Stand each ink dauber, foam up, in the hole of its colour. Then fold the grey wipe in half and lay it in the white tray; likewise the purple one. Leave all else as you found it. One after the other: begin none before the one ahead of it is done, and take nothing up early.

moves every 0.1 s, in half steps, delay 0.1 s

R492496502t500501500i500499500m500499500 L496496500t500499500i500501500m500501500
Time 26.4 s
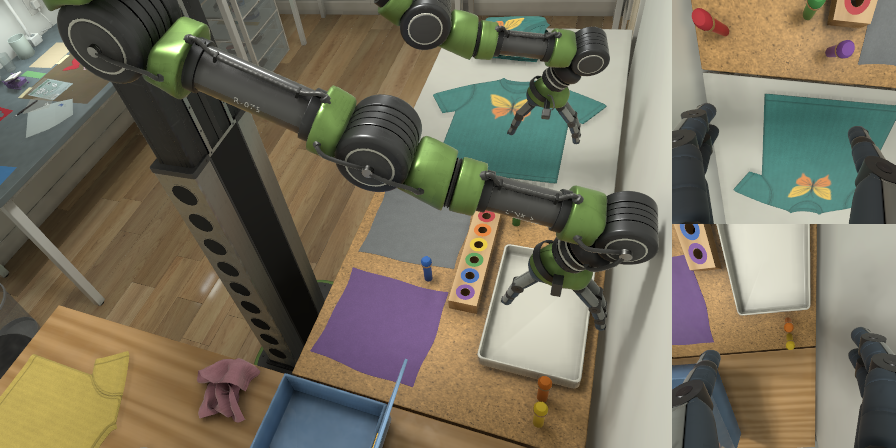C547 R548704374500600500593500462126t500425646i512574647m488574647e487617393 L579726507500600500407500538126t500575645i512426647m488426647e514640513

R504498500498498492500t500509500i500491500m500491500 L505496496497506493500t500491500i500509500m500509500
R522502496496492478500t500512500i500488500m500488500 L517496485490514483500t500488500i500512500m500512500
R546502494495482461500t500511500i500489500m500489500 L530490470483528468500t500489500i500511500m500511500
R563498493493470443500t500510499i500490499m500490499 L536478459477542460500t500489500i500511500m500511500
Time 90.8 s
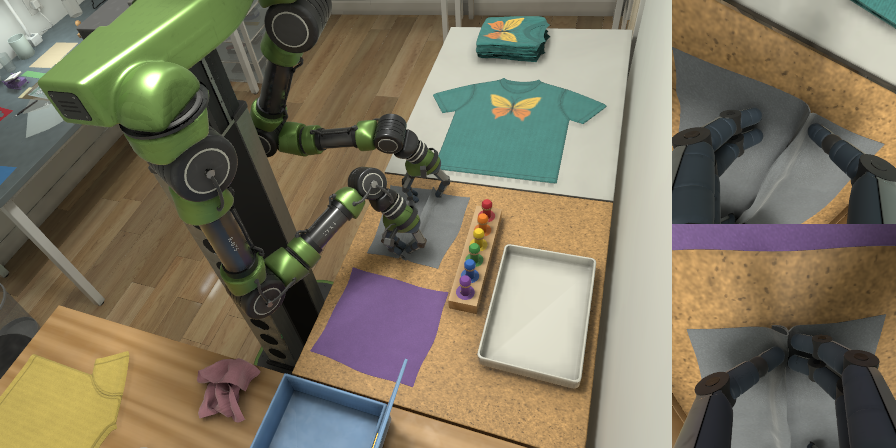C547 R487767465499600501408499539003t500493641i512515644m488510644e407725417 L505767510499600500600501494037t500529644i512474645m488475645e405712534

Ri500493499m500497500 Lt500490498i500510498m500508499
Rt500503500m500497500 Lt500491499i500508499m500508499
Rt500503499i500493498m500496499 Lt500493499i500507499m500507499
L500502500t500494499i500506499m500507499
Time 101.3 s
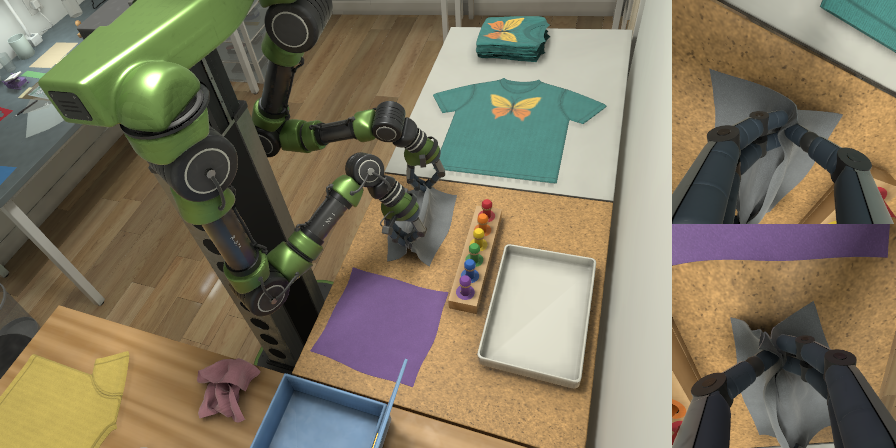C547 R488755465499600500408499539000t500487643i512501645m488504644e409725419 L506755509499600500600501495000t500509643i512495645m488495645e407713535

R538416453498498501500 L537416452501510502500
R543416446 L541414445501512502500
R542416445 L544414444500512500500
R542416445500498500500 L544416444500510500500
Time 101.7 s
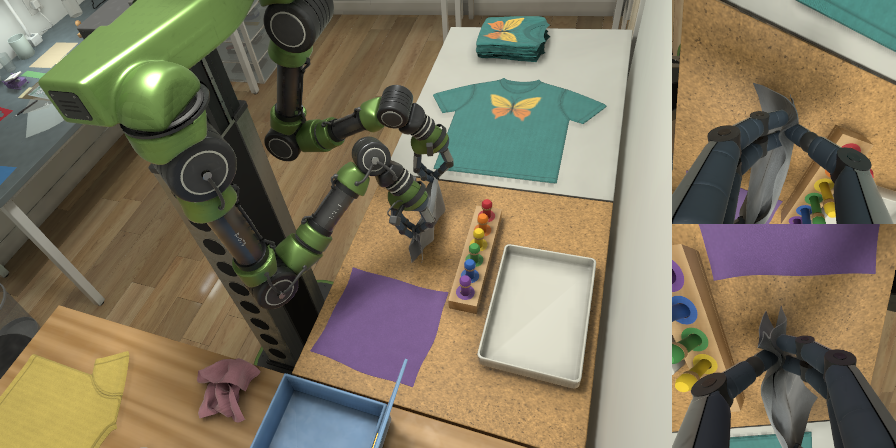C547 R494740458499600500408499538000t500487643i512501645m488504644e415725423 L511741501499600500599501490000t500509643i512495645m488496645e422720534

R542414445 L542416445500510500500
R542416445500498500500 L542416445501510502500
R539424451500498500500 L539422451500510500500
R531438459 L531436459500508500500
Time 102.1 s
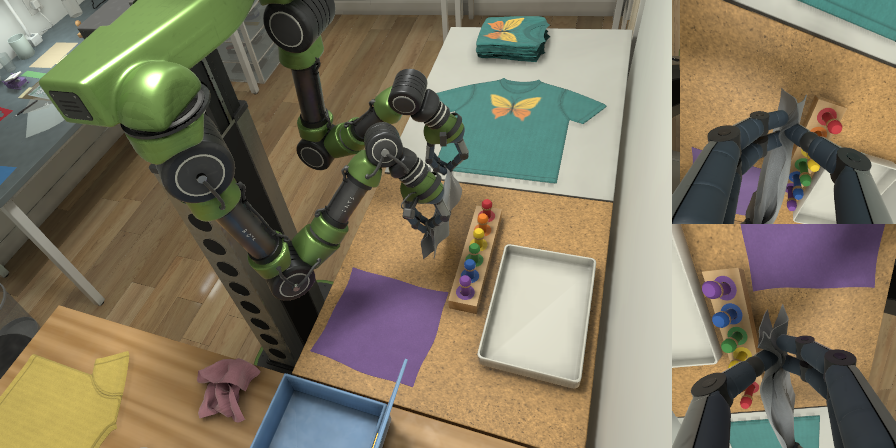C547 R502726448499600500407499537000t500487643i512501645m488503644e425723427 L519726492499600500599501483000t500509643i512495645m488496645e443725526

R520456473 L520456473500506500500
R508476485 L508476485
hold
hold
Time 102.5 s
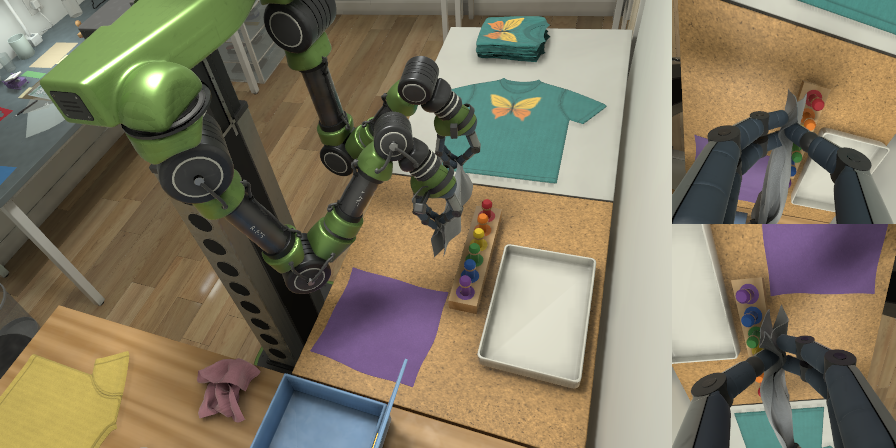C547 R507717442499600501407498537000t500487643i512501645m488503644e433721428 L524717486499600501598501479000t500509643i512495645m488496645e457725518

hold
L498500501
hold
hold
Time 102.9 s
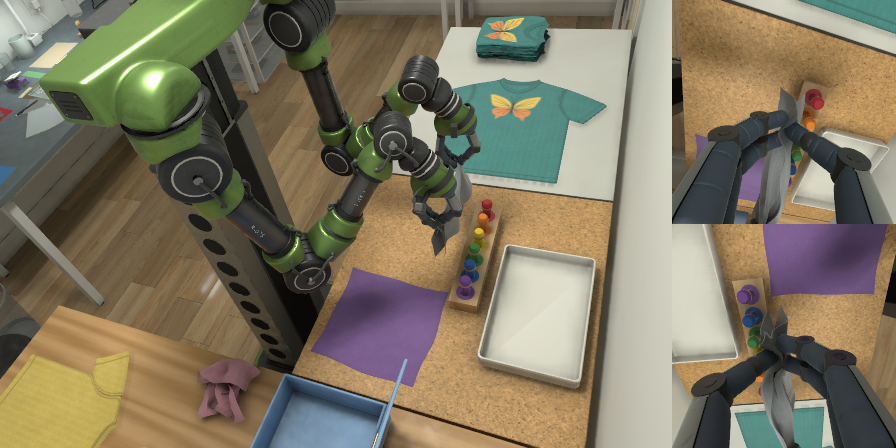C547 R507717442499600500407499537000t500487643i512501645m488503644e433721428 L524717486499600500598501479000t500509643i512495645m488496645e457725518

hold
hold
hold
hold
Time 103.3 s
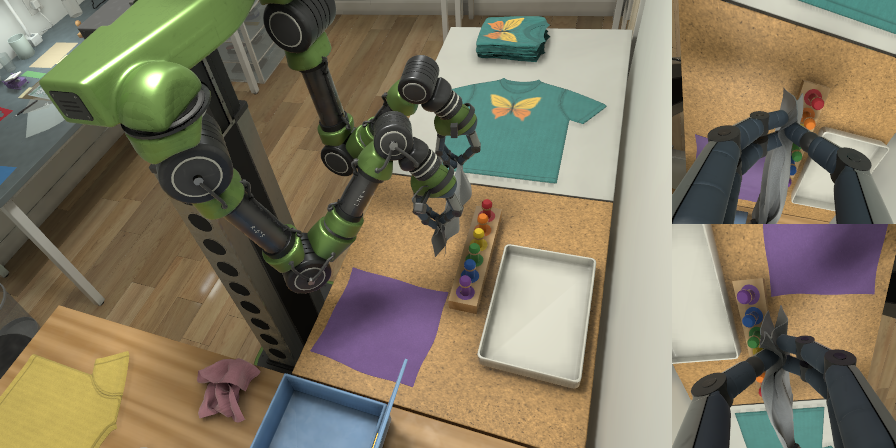C547 R507717442499600500407499537000t500487643i512501645m488503644e433721428 L524717486499600500598501479000t500509643i512495645m488496645e457725518

hold
hold
hold
R502496481 L504498480500502500500
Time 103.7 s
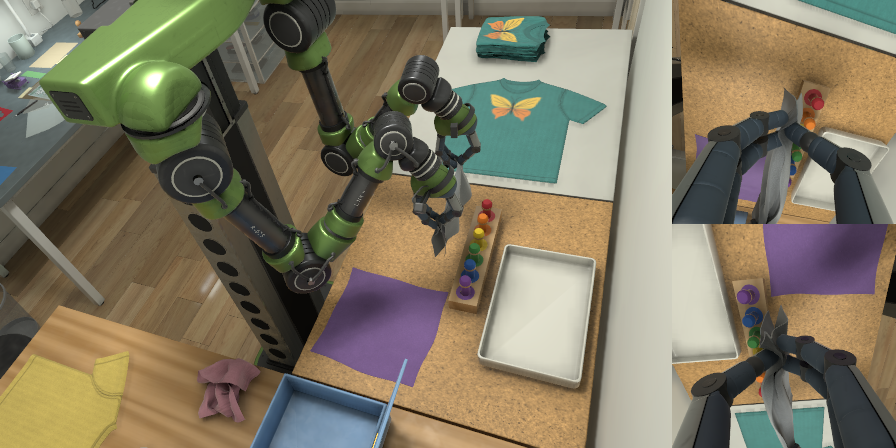C547 R507717442499600500407499537000t500487643i512501645m488503644e433721428 L524717486499600500598501479000t500509643i512495645m488496645e457725518

R509496458 L510496455500506500500
R518492425500502500500 L519492423500510500500
R524492400500504500500 L527490397500514500500
R528490381 L532490381499516498500
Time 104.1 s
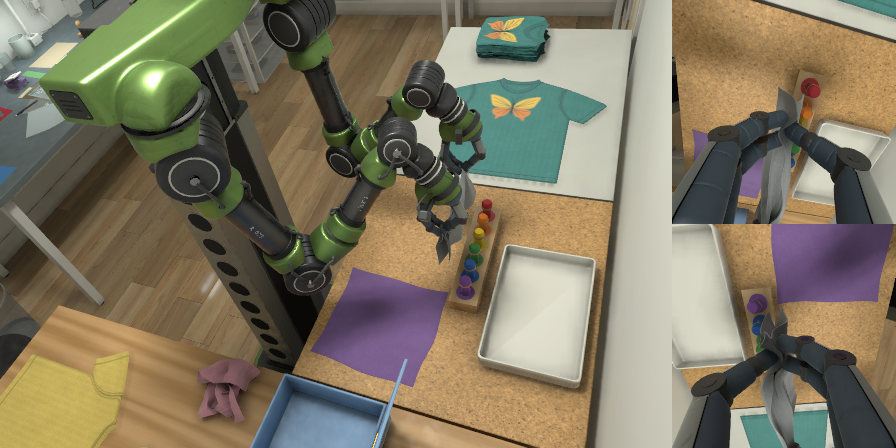C547 R510716432498600500407498538000t500487643i512501645m488503644e435721425 L527716475499600501597502474000t500509643i512495645m488496645e463724513

R529492374499504498500 L533490374499516498500
R529492374499504498500 L533492374499516498500
R528498381499504498500 L531496379500516500500
R524522405 L525522402498512501500
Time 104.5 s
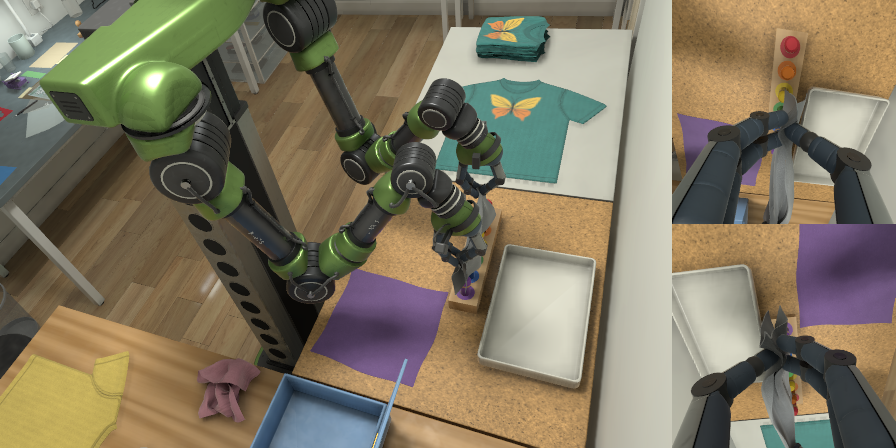C547 R515715412499600501408498540000t500487643i512501645m488503644e438720420 L533715456499600501594501466000t500509643i512495645m488496645e471721504

R517552432 L519552432497508499500
R510578464 L511580466497504499500
R508590485 L509590487
R518592491 L520592491
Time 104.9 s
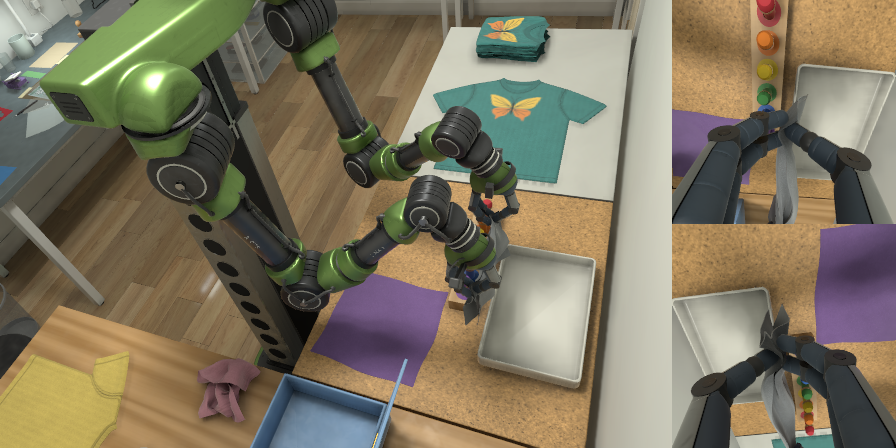C547 R518724401499600501408499540000t500487643i512501645m488503644e436721416 L536725444499600501592502461000t500509643i512495645m488496645e473719499

R535586486 L538586487
R553574477 L560574476
R567562473 L572562470
R569550472 L574550470
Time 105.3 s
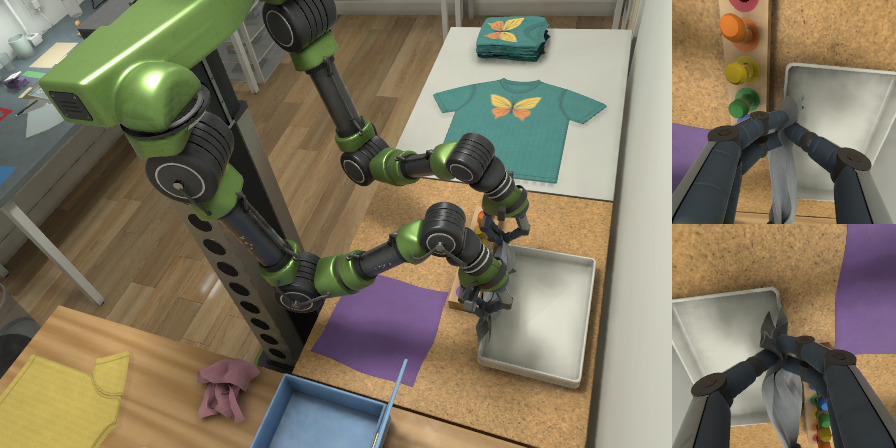C547 R526741397499600500408498540000t500487643i512501645m488503644e434721416 L545741440499600501592502461000t500509643i512495645m488496645e473720501

R565546474 L569546472
R559542475 L563544475
R555542476 L561542475
R550542479 L555542476
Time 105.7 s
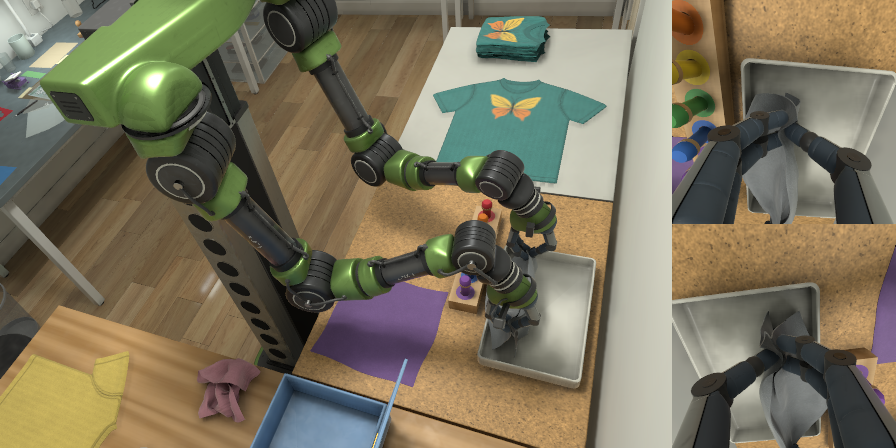C547 R536748393498600500408498540000t500487643i512501645m488503644e439720414 L556748436499600501592502461000t500509643i512495645m488496645e478717497

R544542481 L550540479
R541540483 L544540481
R535540486 L539540484
R535540486 L537542485
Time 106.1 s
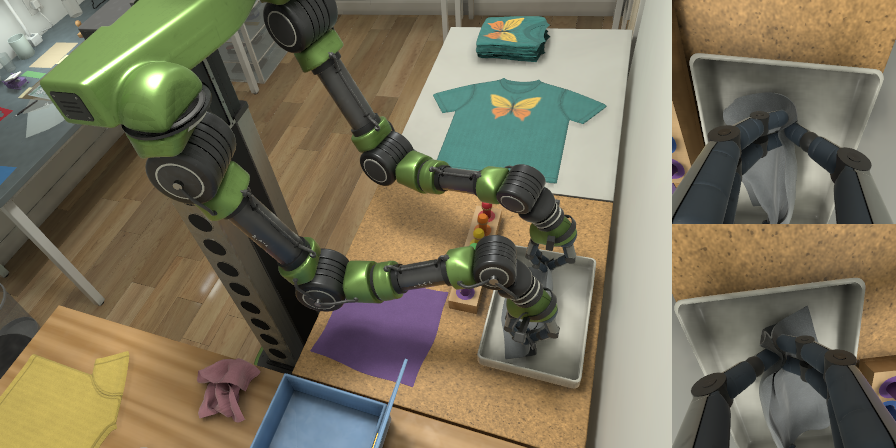C547 R545755389499600500408499540000t500487643i512501645m488503644e445717412 L565756432499600501592502461000t500509643i512495645m488496645e484714493

R532540487i500493497 L535540486
R530530488t500503499i500499499m500502500 L532530487t500497499i500502498m500500499
R523518492t500496501i500510501m500510502 L524516491t500506501i500492500m500491501
R519504493t500492503i500518502m500516503 L517504494t500512502i500485501m500485501
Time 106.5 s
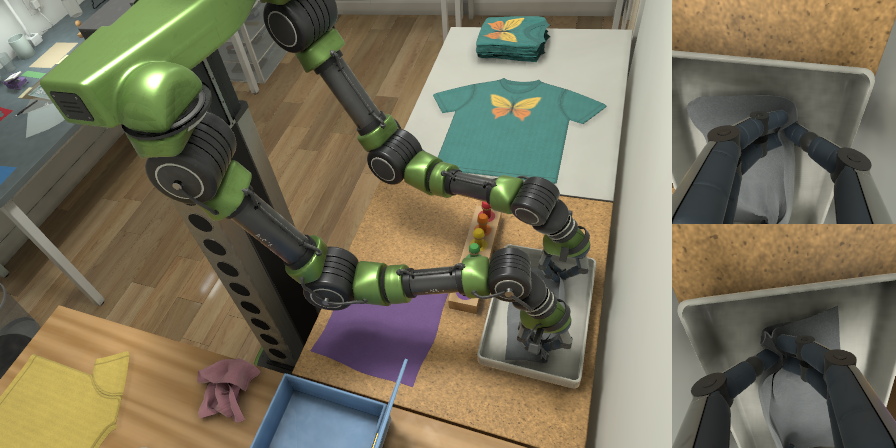C547 R551762387499600500408499540001t500487643i512503645m488506644e451715411 L572763429499600501592501461000t500510643i512494645m488494645e489711490

R516498492t500491503i500519502m500515503 L514498496t500513503i500484502m500485502
R514494493i500512501 L513494494t500508502i500489501
R516492492m500504500 L513494494i500495501
R515492495 L513494494i500499500
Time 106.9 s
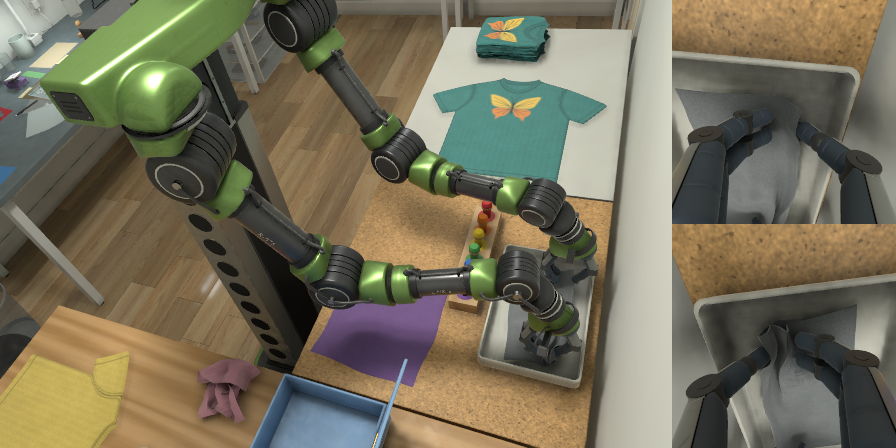C547 R554762385499600500408499540024t500479646i512520647m488520647e453713410 L574762428499600501592501461024t500521646i512480646m488480647e491709489

R515494495500502500500 L514492496
R515494495 L512494497
R514494493 L512492497
R509494496
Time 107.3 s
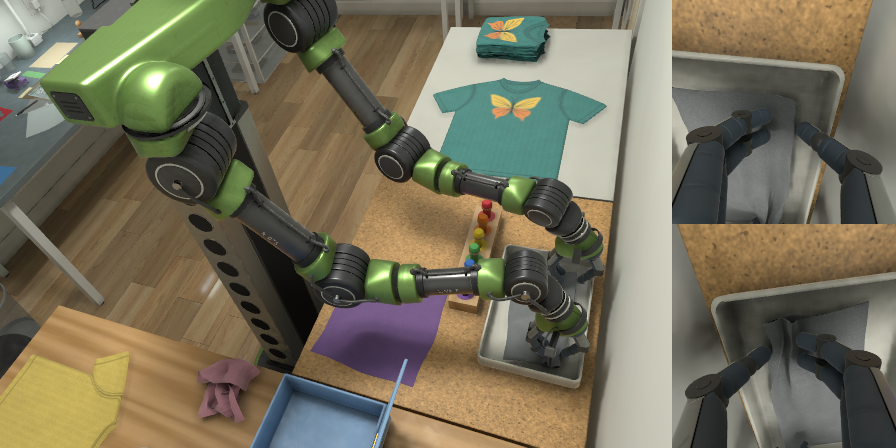C547 R557761384499600500409499541025t500478646i512521647m488520646e457711409 L577761427499600501592501461025t500521646i512479647m488479647e493707487

hold
hold
hold
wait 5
R499478503 L498480501
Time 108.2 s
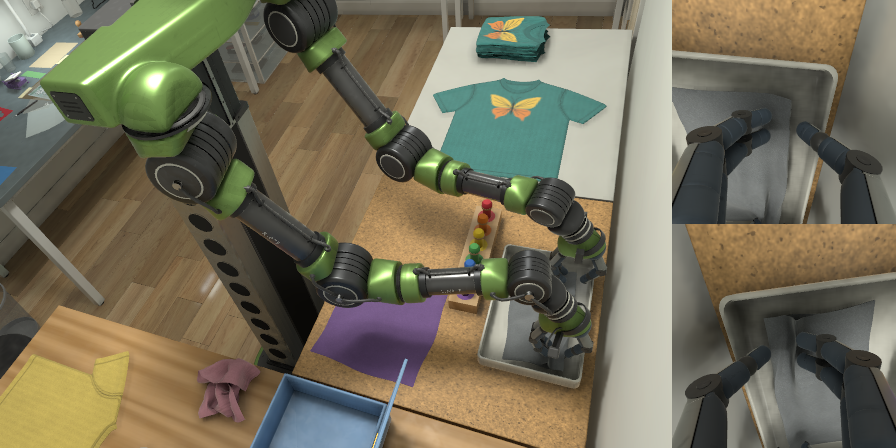C547 R558761384499600500409499541025t500478646i512521647m488520646e458711409 L578761426499600500592501461025t500521646i512479647m488479647e494707487

R499456503 L498458501
R496428502 L498430501
R492412502 L494410501
R479404503 L479402503
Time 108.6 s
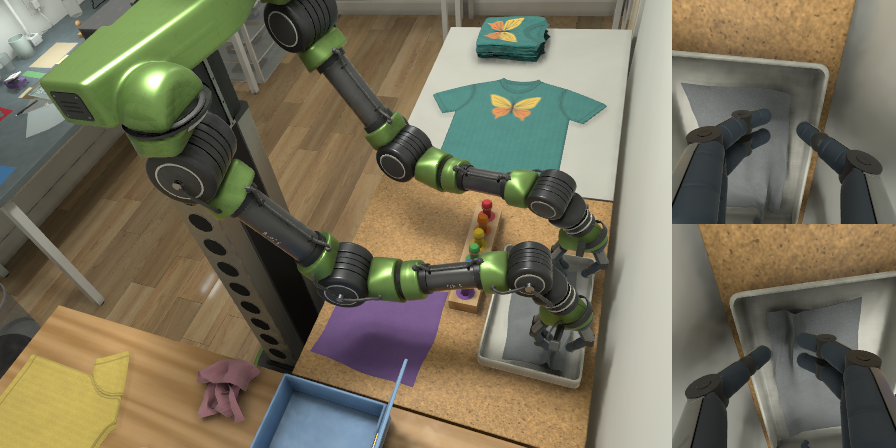C547 R558751384499600500409499541025t500478646i512521647m488520646e458710409 L578751426499600500592501461025t500521646i512479647m488479647e494706487

R461408505t500496500i500504500m500505500 L459408506t500504500i500496500m500496500
R431430508500502500500t500488500i500512500m500513500 L431430508t500513500i500488500m500488500
R406452511500504500500t500480500i500520500m500521500 L406454511501502502500t500520500i500480500m500480500
R385478514501506502500t500480500i500521500m500521500 L386478512t500521500i500479500m500479500
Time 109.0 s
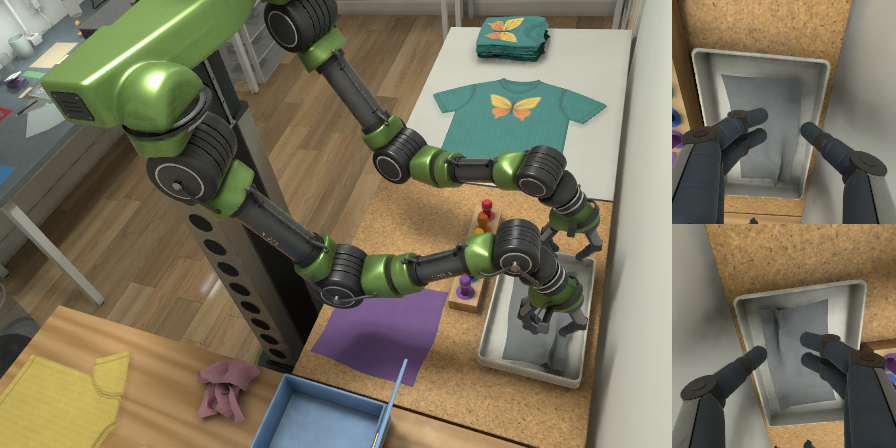C547 R550739385500600500409500541038t500471646i512527647m488527647e456712409 L570739427499600500592500461038t500529646i512473647m488473647e492708487

R376494514501506502500 L376494514
R372504514499506503500 L374504513500502500500
R372508514499506503500 L374506513
R373508516501506502500 L374506515
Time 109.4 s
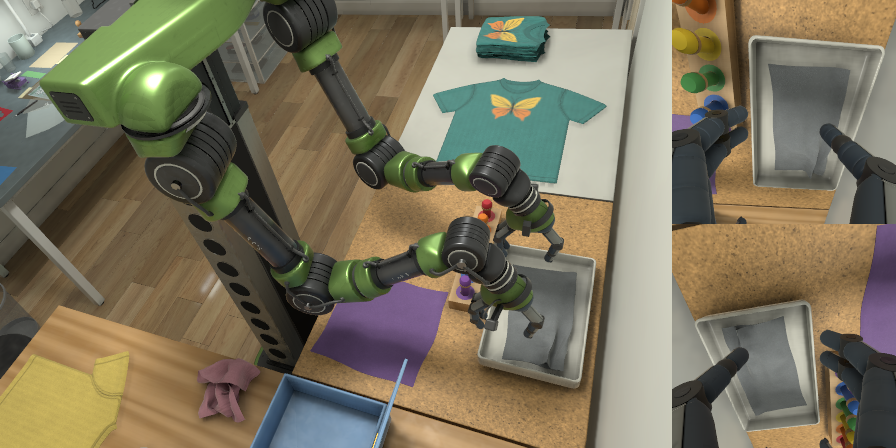C547 R529737387500600500411500545072t500455646i512544647m488544646e440719412 L549738429500600500592500460073t500546646i512456647m488456647e479715492

R373508516501506502500 L373506516501502502500
R373508516501506502500 L373508516
R373506516500506500500 L373508516
R374506515500506500500 L374506515501502502500
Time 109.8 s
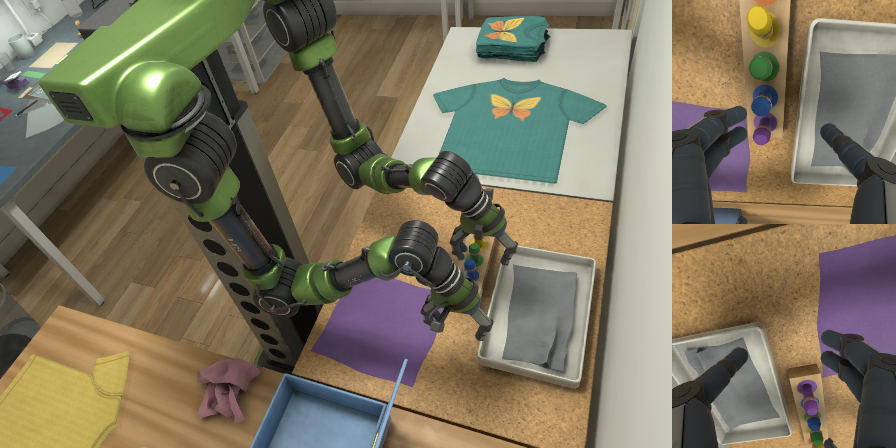C547 R507739390499600500412499548073t500455646i512545647m488545646e421724416 L527739432500600500591500459074t500546646i512455647m488455647e467721500

R374506515500506500500 L374506515
R374506515499506503500 L374506515
R373508516499506503500 L374508513
R375512517501506502500 L376512514500502500500
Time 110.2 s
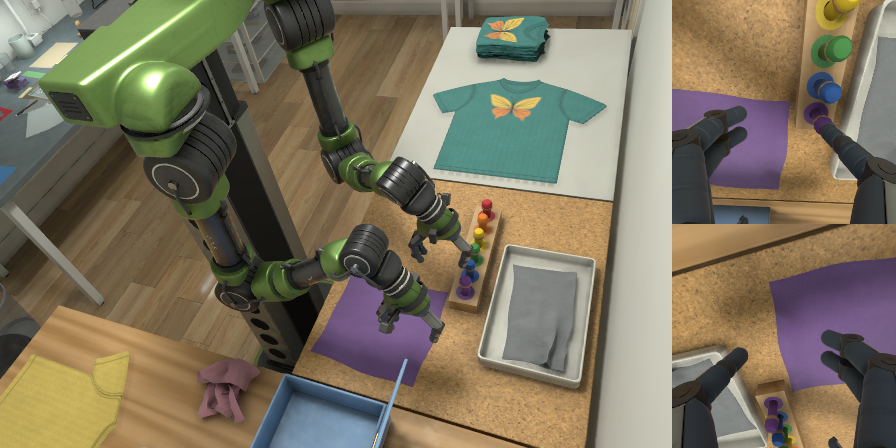C547 R485740392500600500414500551073t500455646i512545647m488545646e399724422 L505740434499600500591501459074t500546646i512455647m488455647e457724509

R380520517501508502500 L381520514
R394538515 L394538515501502502500
R412556510 L412556510
R437576507 L437576507
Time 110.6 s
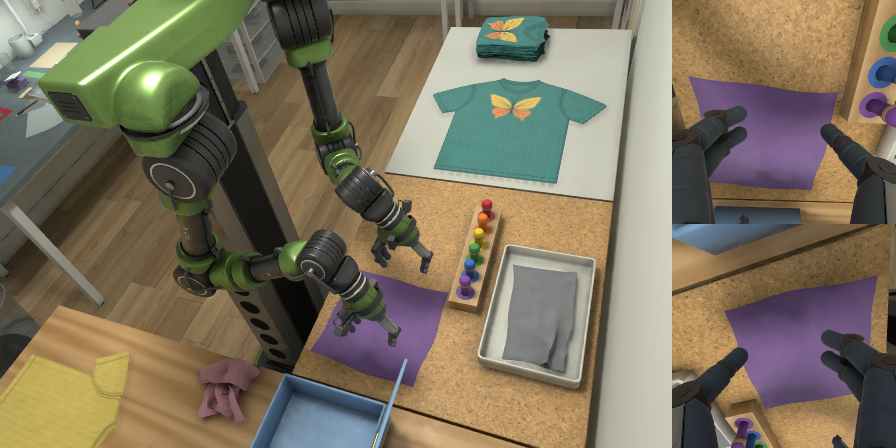C547 R464744395499600501416499554073t500455646i512545647m488545646e377718431 L484745436500600501591500458074t500546646i512455647m488455647e451725519

R461586505 L461586505
R479578503 L479578503
R492560502 L492562502
R496536502 L498536501
